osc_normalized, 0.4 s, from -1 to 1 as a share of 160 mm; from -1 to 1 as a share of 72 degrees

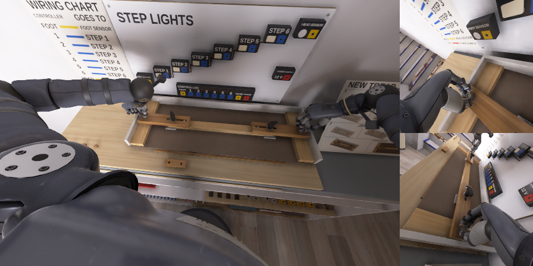R 635 -205 966, 0 1 -100, -8 100 1, 11, tips 15 33 125, 24 58 126, 6 60 126, -10 40 66, -21 39 59. L 398 457 967, 0 0 -100, -16 -99 0, 8, tips 14 -33 125, 25 -55 126, 7 -57 125, -10 -40 61, -21 -40 55. Base. Head 26 56. Camera 114 32 1469, 50 25 -83, 44 -90 0

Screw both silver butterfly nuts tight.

[0.006, -0.002, -0.002, -0.008, 0.001, -0.499, 1.00, 0.005, 0.067, -0.026, -0.010, -0.064, -0.022, 0.001, -0.058, -0.016, 0.000, 0.003, -0.021, 0.004, -0.001, -0.015, 0.001, 0.000, -0.006, -0.001, 0.003, -0.515, 1.00, 0.005, -0.010, -0.003, 0.000, 0.000, 0.000, 0.000, 0.000, 0.000, 0.001, -0.005, -0.026, -0.005, -0.003, -0.016, 0.000, 0.000, 0.001, 0.000, 0.000]
